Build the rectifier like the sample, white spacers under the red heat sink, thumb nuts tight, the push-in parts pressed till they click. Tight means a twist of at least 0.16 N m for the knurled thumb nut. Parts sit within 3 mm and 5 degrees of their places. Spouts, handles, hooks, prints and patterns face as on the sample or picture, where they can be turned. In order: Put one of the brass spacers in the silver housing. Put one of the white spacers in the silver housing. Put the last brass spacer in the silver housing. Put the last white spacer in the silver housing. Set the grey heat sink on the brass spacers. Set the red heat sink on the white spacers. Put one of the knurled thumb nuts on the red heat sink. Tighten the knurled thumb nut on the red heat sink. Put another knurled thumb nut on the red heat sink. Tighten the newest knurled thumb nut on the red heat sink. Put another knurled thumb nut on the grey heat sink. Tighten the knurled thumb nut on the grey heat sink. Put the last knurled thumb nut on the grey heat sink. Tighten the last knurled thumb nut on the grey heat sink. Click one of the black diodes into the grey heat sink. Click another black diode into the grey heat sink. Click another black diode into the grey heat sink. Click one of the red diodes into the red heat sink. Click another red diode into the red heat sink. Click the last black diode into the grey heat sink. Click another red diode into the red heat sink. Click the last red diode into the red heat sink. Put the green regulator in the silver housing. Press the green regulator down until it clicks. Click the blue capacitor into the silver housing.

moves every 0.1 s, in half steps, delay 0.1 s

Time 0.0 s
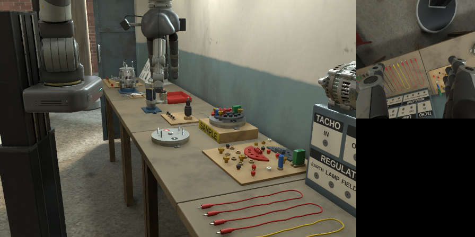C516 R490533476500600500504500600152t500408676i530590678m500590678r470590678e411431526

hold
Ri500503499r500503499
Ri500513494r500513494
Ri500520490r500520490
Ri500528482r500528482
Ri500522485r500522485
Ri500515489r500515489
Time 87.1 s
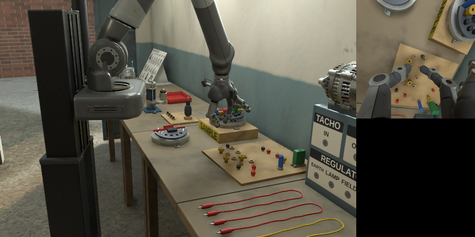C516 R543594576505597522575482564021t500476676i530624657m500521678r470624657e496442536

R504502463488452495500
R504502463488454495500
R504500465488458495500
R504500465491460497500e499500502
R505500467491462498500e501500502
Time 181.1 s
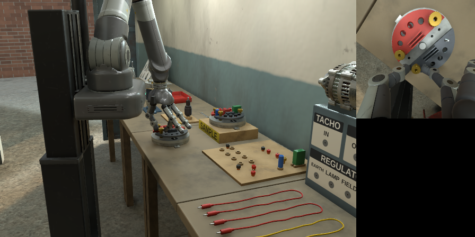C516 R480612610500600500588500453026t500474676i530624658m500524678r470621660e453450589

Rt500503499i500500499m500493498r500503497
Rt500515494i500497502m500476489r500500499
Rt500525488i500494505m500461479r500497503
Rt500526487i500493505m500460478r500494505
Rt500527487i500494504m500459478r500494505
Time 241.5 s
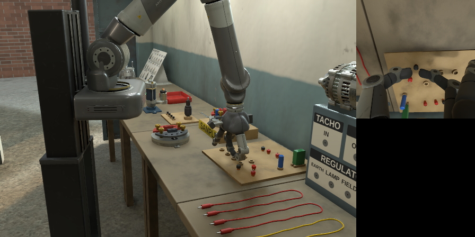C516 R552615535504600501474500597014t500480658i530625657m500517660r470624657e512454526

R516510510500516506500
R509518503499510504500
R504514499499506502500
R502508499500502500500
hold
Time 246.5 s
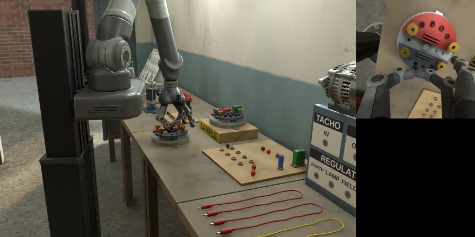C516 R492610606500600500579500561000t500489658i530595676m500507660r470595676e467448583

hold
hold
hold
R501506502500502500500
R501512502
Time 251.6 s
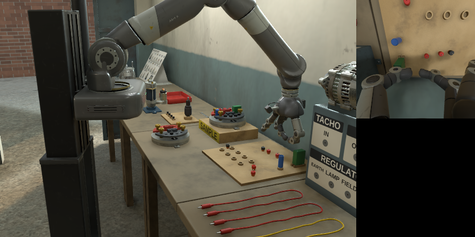C516 R606608553504600502467500595014t500480657i530625657m500517660r470625657e527474537

R583530463501474498500
R558538472499482498500
R531540485499490498500
R511526497
R502512499
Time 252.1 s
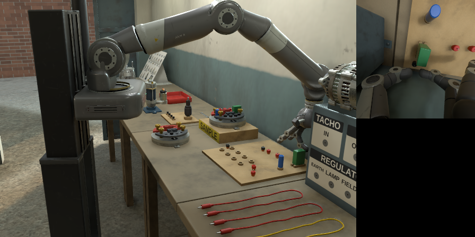C516 R622617545504600503451499587014t500480657i530625657m500517660r470625657e537494530

hold
hold
hold
R501510502499500498500
R502520499t500504500m500496500
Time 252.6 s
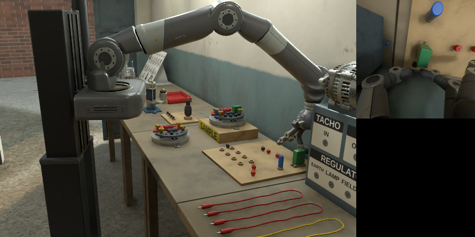C516 R623618545505600503451500587014t500480657i530625657m500517660r470625657e537495530

R500524500t500505500m500495500
R500520500m500495500
R500514500t500504500m500495500
R500508500t500503500m500495500
Rt500503500m500495500
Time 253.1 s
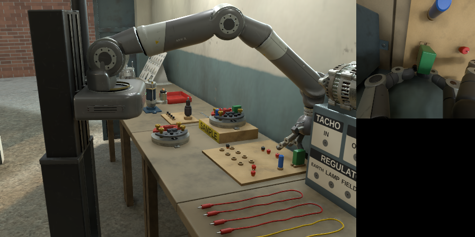C516 R623623545506600503451500587003t500485658i530625657m500512660r470625657e538498530

R500502500t500504500m500496500
Rt500504500
R500502500t500499500m500499499
Rt500501498i500498502m500495497r500497503
R498504501i500496504m500494497r500493506
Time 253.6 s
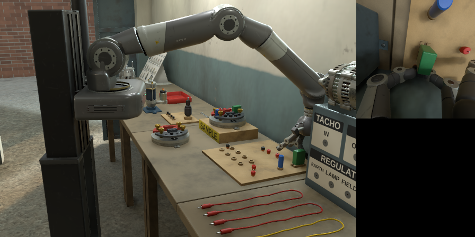C516 R623623545506600503451500587000t500488658i530625657m500507660r470624657e538499530

Rt500502499i500494505m500495498r500493506
R500504500m500496499r500493505
R500504500t500503499i500496503r500494504
Ri500495504r500494504
Ri500495504r500496503
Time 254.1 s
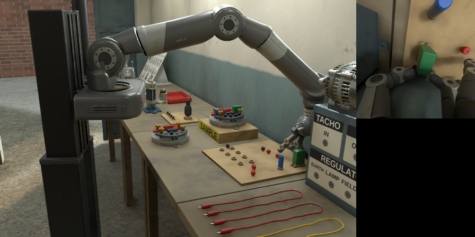C516 R623623545506600503451501587000t500488657i530618663m500506660r470614665e538499530

hold
R498500501
R498480501
R498452501
R491422505500506500500t500504498m500495498r500498501
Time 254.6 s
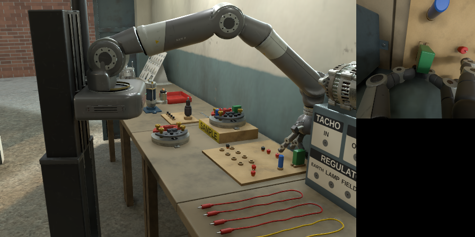C516 R623620545506600503451500587000t500488658i530613666m500506660r470611667e538497530

R476410509500512500500i500498501m500495497r500496502
R458412521500522500500t500505497i500497502m500494496r500494503
R444424529501530502500t500506497i500496503m500493496r500494504
R435440534501534502500i500494504m500492496r500494503
R433458533501536502500t500506496m500491495r500494504
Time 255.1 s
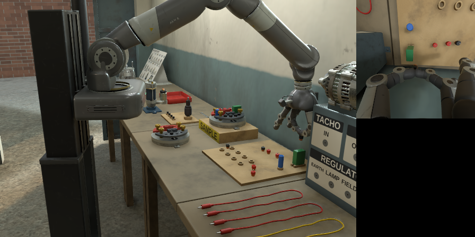C516 R610597552507600502472500596000t500488658i530609669m500506660r470604671e526471534

R431474533501536502500r500493504
R431484535499536502500t500506496i500496502r500494503
R431492535499536502500
R431496535500536500500i500496502r500497501e461466543
R433500535500536500500i500495502r500498501
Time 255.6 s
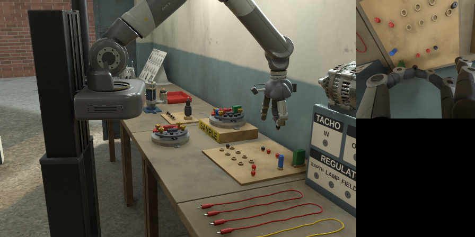C516 R593593560507600500504500600000t500488658i530603673m500506660r470596675e517460541

R431500535501536502500
R431500535499536502500i500495502
R433500533499536502500i500495502
R431500535501536502500
R431500535500536500500
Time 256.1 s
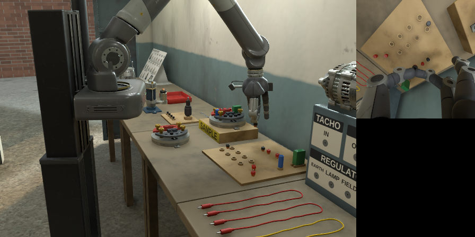C516 R574593570506600497539500592000t500488658i530596675m500506660r470595676e505453552

R433498535500536500500
R431500535501536502500
R433500535501536502500
R433500533498536501500
R431500535498536501500
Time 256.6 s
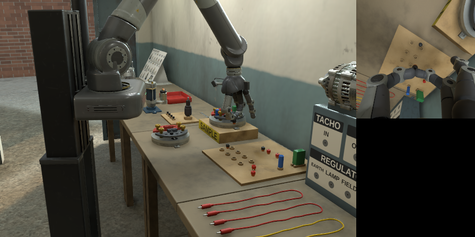C516 R555592580505600496568500573000t500488658i530595676m500506660r470595676e494447560

R431500535500534500500
R433500533500534500500
R433500533501536502500
R433500535501536502500
R433500535501536502500
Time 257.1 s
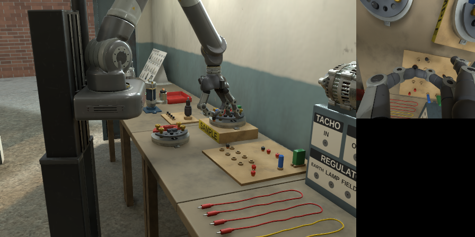C516 R534593590502600494591500542000t500488658i530595676m500506660r470595676e480443568

R431500533500536500500
R431500535500536500500e451494525
R433500535500536500500
R433502535499536502500
R433510533501536502500
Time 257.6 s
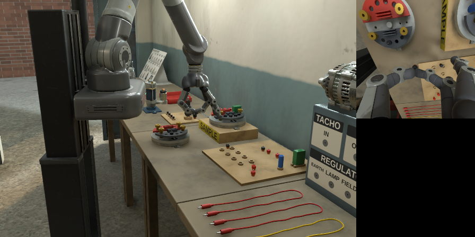C516 R514593600500600493600500507000t500488658i530595676m500506660r470595676e467442574

R433522533500536500500
R436542532500534500500
R444560529500528500500
R468562518501518502500
R489554505502508499500
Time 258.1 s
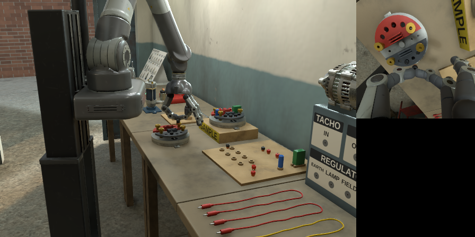C516 R499604607498600493598500480000t500488658i530595676m500506660r470595676e462447583

R499532498
R499514498
hold
hold
hold
hold
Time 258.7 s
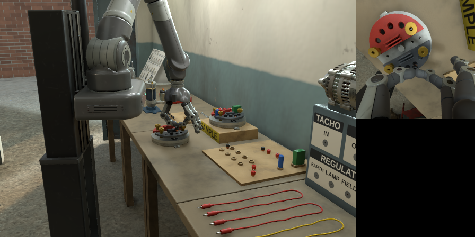C516 R499610608499600494598500478000t500488658i530595676m500506660r470595676e465451588

R500506500
R501512502
R502512501
R502510499
R499508498
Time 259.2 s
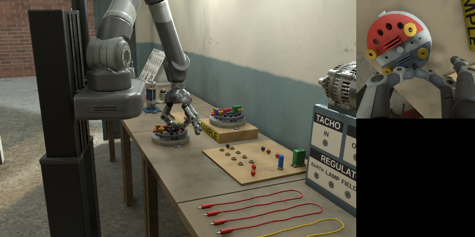C516 R499612608499600494598500478000t500488658i530595676m500506660r470595676e466453590

R498508499
R498508501
R500510500
R502514499
R502518499
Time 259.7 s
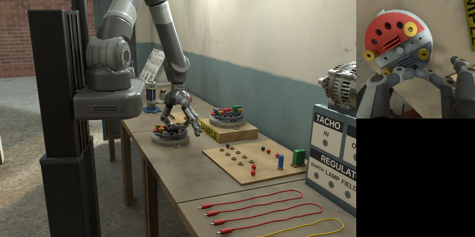C516 R499614608499600494598500478000t500488657i530595676m500507660r470595676e468454591

R499520498m500492496
R499520496
R499520498m500490496
R500524500
R502526499
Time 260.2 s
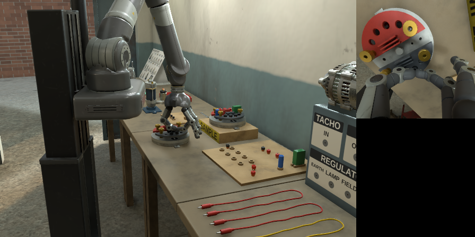C516 R499616608499600494598500478000t500488656i530595676m500507658r470595676e469455592

R502528499
R500528500
hold
hold
R500518500t500503500m500494499
R500508500t500500501m500499500
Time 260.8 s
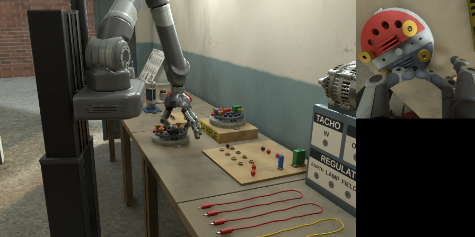C516 R499617608499600495598500478000t500487655i530595676m500507657r470595676e469456592

R500502500t500498500m500501500
R502494499t500497500m500503500
R510478497t500495500m500504500
R522466491t500496501i500509496m500507501r500509496
R549470483i500516491m500507502r500517491
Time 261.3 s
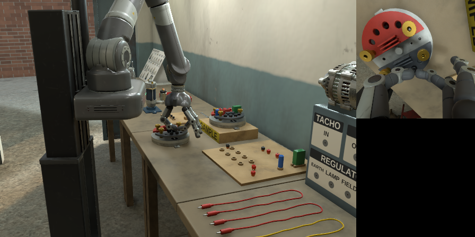C516 R500614608499600494598500478001t500485655i530595676m500509657r470595676e468454590

R576480475502502499500t500498502i500517491r500517490
R594492472t500498502i500516490m500503502r500516489
R596498471502504501500i500514490m500502501r500514489
R595500469i500511491r500511491
R595500469502502499500t500499501r500508494
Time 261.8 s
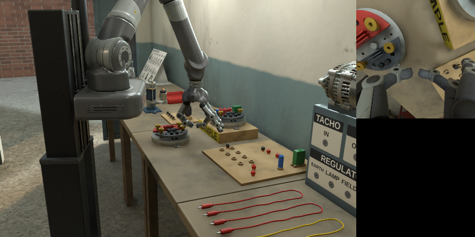C516 R523609600498600496597501476012t500481657i530618662m500517660r470619662e482454583

R597500469501502498500i500504496
R597500469501504498500i500502498
R595500469
R595500469502502499500
R596500471502502499500
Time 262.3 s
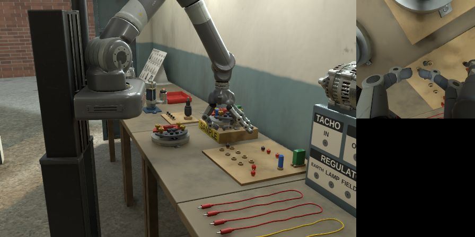C516 R547609593498600497597501474013t500480658i530624657m500517660r470625657e495459579

R596500471503504497500e546530486
R595502469
R593504470501502498500
R593512470502504499500
R586522472
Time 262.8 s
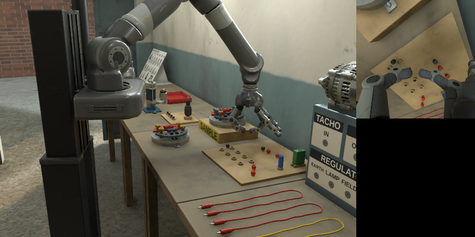C516 R577610584499600499596501471013t500480658i530624657m500517660r470625657e512471573

R559530482501502498500
R531532493
R511522497501500498500
R502512499
hold
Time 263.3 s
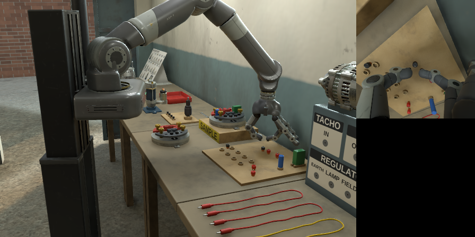C516 R588617580499600500595501470013t500480658i530624657m500517660r470625657e519479571

hold
hold
R500510500
R500520500t500505500m500496500
R500522500m500495500
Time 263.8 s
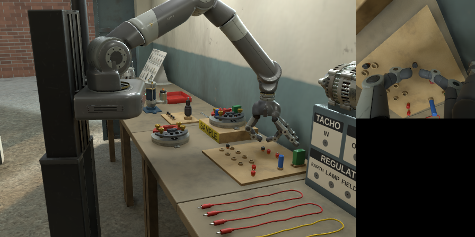C516 R588618580500600500595500470013t500480658i530624657m500517660r470625657e519480572

R500518500t500505500
R500514500t500504500m500495500
R500508500t500504500m500495500
R500504500t500504500m500495500
R500502500t500504499m500496500
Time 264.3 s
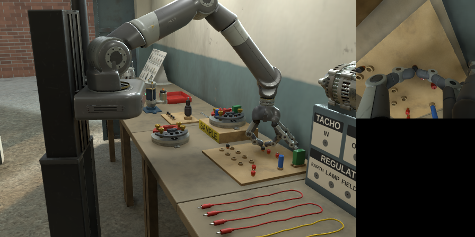C516 R588623580499600500595500470001t500486658i530624657m500511660r470625657e520483572

Rt500501499m500498499
R501502502t500502498i500497503m500497498r500498502
Rt500502498i500495504m500495497r500496504
R500502500i500494505m500496498r500494505
Rt500503499i500492506m500495498r500494505
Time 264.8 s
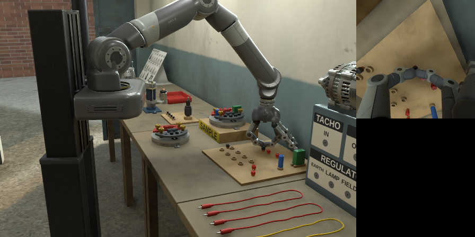C516 R588623580500600500595500470000t500489657i530622659m500508659r470623659e521483572

R500504500i500493505r500494504
Rt500504498i500492505m500494497r500493505
Ri500493505m500493497r500492506
Ri500494504m500493496r500492505
Rt500505498i500494504m500492496r500492505
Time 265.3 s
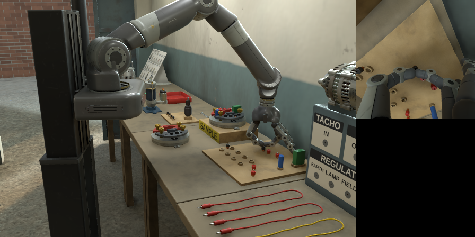C516 R588623580500600500595500470000t500489657i530610667m500508659r470612667e521483572

R498500501t500505497i500492505r500493504
R496480501i500492505r500492505
R492458502i500492504m500491495r500492504
R471440509499496498500t500506497i500492504
R445438519500492500500
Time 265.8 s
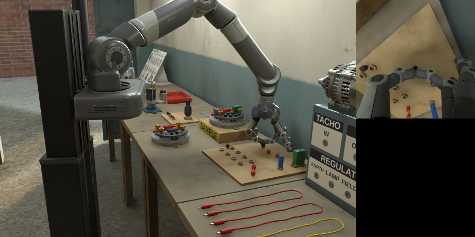C516 R588619581500600500595500470000t500489658i530601673m500507660r470601674e519479572

R425448529500490500500r500496502
R414464532498490501500
R408480536499490502500
R406492536501490502500
R406498534501490502500
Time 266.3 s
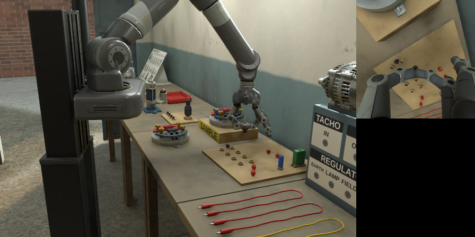C516 R564607589501600500598500480000t500489658i530595676m500508660r470595676e501460574

R404500535499488502500
R405500537498488501500
R405500537500490500500
R404500535501490502500
R406500534501488502500
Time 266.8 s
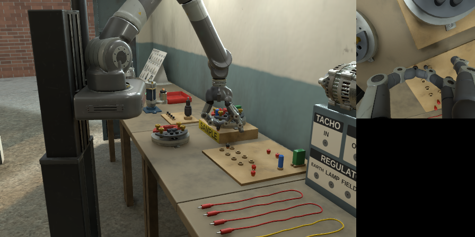C516 R540607598501600500599499489000t500489658i530595676m500508660r470595677e490454578

R406500536501488502500
R405500537499488502500
R406502536498490501500e442490522
R412504533500490500500e446494522
R432510524501492502500e465500517
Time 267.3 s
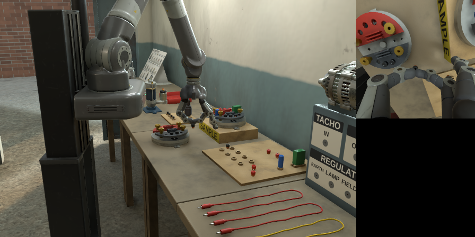C516 R514607608500600500600500500000t500489658i530595676m500508660r470595677e476450582

R456516515501494502500e486506515
R481514508e498506509
R495508504e506504505
R500504500e506502500
Re504500499
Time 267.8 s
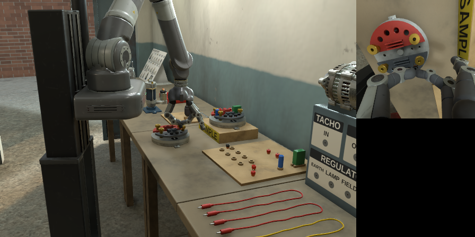C516 R503610612500600500600500505000t500489658i530595676m500508660r470595677e471451586

hold
hold
R500506500
R500512500
R502512499
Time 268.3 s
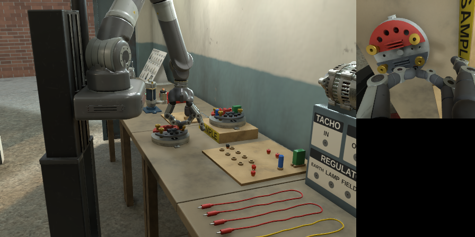C516 R503611613499600500600501505000t500489658i530595676m500508660r470595677e472452587

R502510499
R500508500
R500508500
R500508500
R499510498
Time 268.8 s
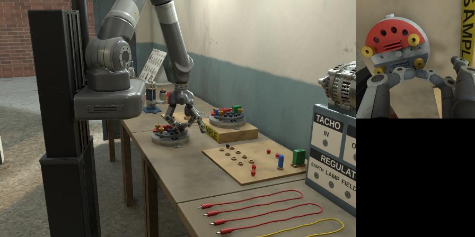C516 R503613613500600500600500505000t500489658i530595676m500508660r470595677e473453588

R499514498499500498500
R500518500
R498520501500500500500
R500522500
R500526500
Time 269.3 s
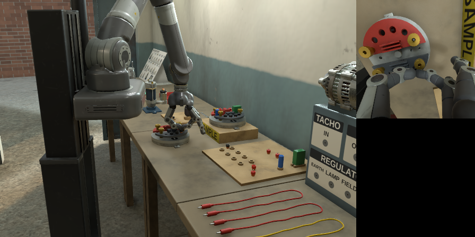C516 R503615613500600500600500505000t500489657i530595676m500508658r470595677e474454589

R500524500
R500526500
R500530500
hold
hold
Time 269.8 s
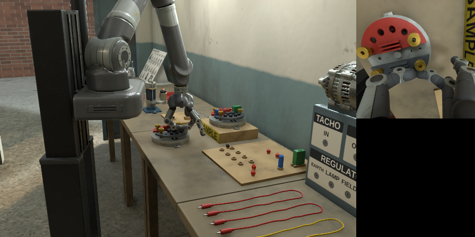C516 R503616613500600501600500504000t500489655i530595676m500509657r470595677e475456589

R500518500t500504500m500492498
R500510500t500501500m500497500
R500502500t500499500m500501500
R501494498t500498500m500502500
R509482489500498500500t500496500m500504500
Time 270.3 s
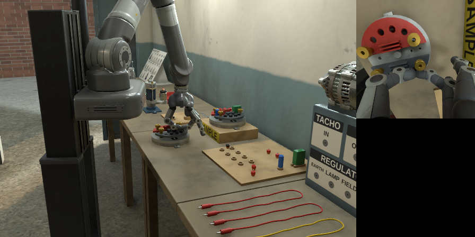C516 R503616612500600500600500505000t500488655i530595676m500509658r470595677e475455589

R520472477500496500500t500495500m500505500
R540478453500490500500i500505497r500506497
R557488433500484500500t500496501i500516491m500504501r500517491
R567496424500482500500t500497502i500520488m500504502r500520488
R568500421500482500500t500497502i500519488r500519487
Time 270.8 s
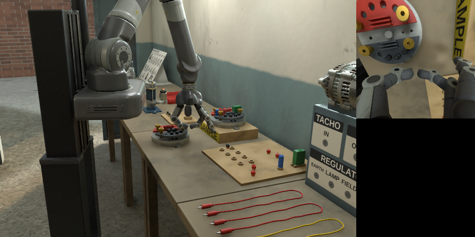C516 R515611598500600500599500516009t500483656i530608669m500515658r470608669e483451578

R568500419500482500500i500515489r500514490
R570500419500482500500i500509493m500501501r500510492
R568500419500482500500t500499501i500506495r500506495
R568502419498482501500r500503497
R568500421498484501500i500502498
